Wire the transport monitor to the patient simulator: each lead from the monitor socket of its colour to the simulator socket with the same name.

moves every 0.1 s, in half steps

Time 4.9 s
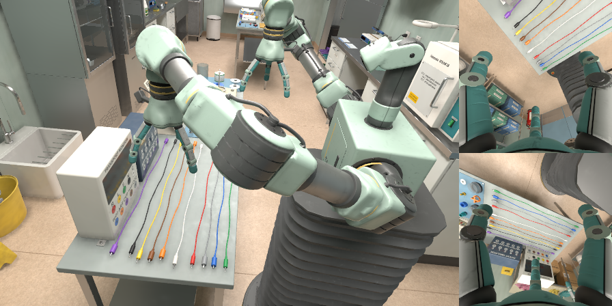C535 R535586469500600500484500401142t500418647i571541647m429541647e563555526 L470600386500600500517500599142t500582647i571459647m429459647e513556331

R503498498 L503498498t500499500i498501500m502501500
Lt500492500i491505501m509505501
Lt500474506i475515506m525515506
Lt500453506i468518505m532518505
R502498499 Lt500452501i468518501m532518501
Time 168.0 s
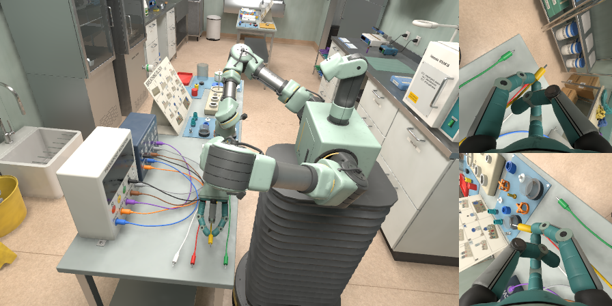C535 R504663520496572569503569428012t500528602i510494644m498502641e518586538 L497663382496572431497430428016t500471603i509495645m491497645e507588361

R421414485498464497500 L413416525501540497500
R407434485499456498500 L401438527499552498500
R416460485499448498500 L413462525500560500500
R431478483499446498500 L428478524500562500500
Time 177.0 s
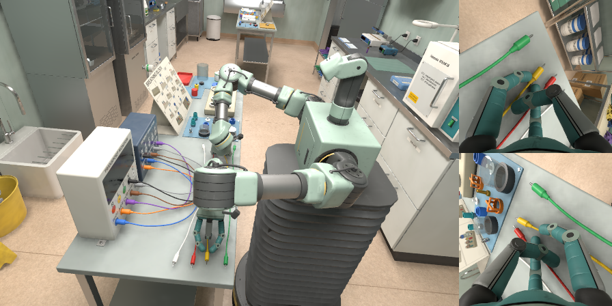C535 R504687517504572569495569428023t500528602i513507647m487507647e509605534 L496687383496572431495431428025t500471603i514492647m486492646e500606365

R502470474 L501470527
R500464463 L502464537499500503500
R500472468501500497500 L502472537m501500501
R502484478 L504484523
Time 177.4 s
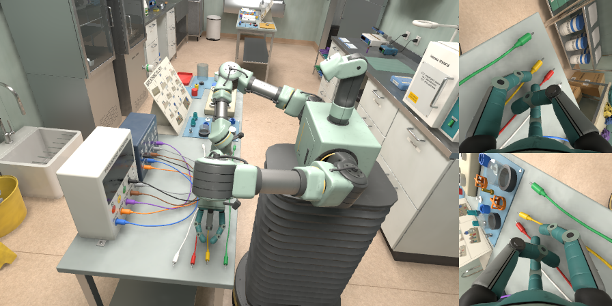C535 R504682512505572569495569428023t500529602i513508647m487507647e508602530 L496682389495572431496430428024t500471603i514492647m486492647e500603369

L502492512
hold
hold
hold
R504498507500490500500 L502498499500498500500
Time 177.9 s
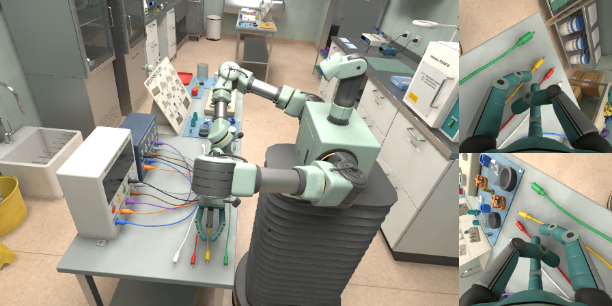C535 R504682511505572569496570428023t500528603i513508647m487507647e508602529 L496682390495572431496430428024t500471603i514492647m487492647e499603370

R508498514500480500500 L501498497500496500500
R512496521500472500500 L503498496500492500500
R514496524499468503500 L503496496500492500500
R514496524499468503500 L503496498500492500500
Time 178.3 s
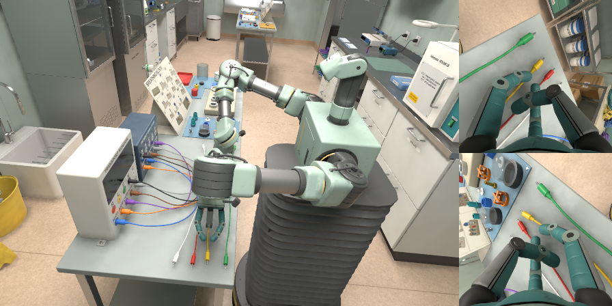C535 R505682514495572569506569428023t500529602i513508647m487507647e509600531 L496682389498572431498431428024t500471603i514492647m487492647e500603370

R513496523500472500500 L502498499499494498500
R510498517500478500500 L502498499499494498500
R507500512500482500500 L501500497
R504500507
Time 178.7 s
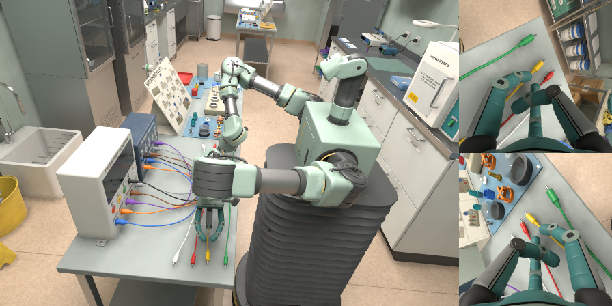C535 R506682517484572567516569430023t500528603i513508647m487507647e511598534 L496682389501572430500430428024t500472603i514492647m487492647e499603370

hold
hold
hold
R501512513502500499500 L504512486501498502500
R497524527e502514512 L505526472
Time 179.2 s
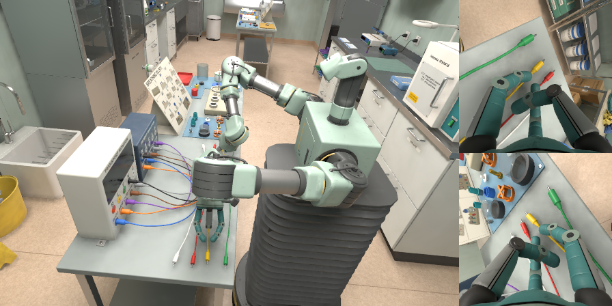C535 R506682518482572567518569430023t500528603i513508647m487507647e511598534 L496682388501572430501430428024t500471603i514492647m487492647e500604369

R496532534 L506532465
R495526528 L504526470
R497518520 L503518480
R499512514 L504514486
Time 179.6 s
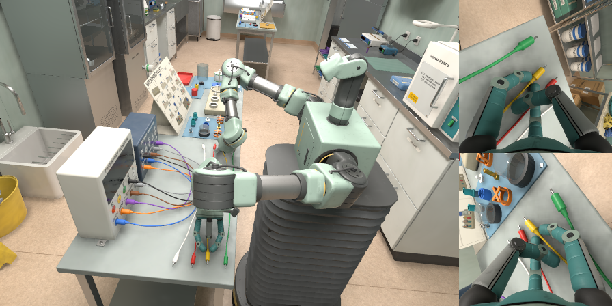C535 R505688523483572568518570431023t500528602i513508647m487507647e512601537 L496688383501572431501430428024t500471603i513492647m487492647e500607365

R499506507
Ri501502501m498502501 L502504495m499498500
Ri502504501m497504501 Li502496502m498496501
Ri503506502m496507502 Li503494502m497493501
